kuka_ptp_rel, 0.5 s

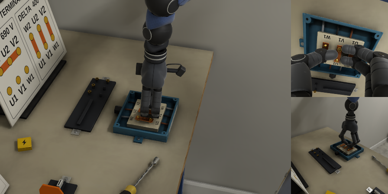R joints 115 37 -125 121 -62 6 44, 659 -184 837, 3 2 -100, -57 82 0, 7, tips 0 -15 159, 15 14 160, -15 14 160. Torso joints 592. Base. Camera -25 680 1718, 50 -62 -60, -77 -64 2

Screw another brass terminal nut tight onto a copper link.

PTP_REL {A1 2.52, A2 -1.44, A3 -3.97, A4 -0.19, A5 3.86, A6 2.97, A7 -52.17}
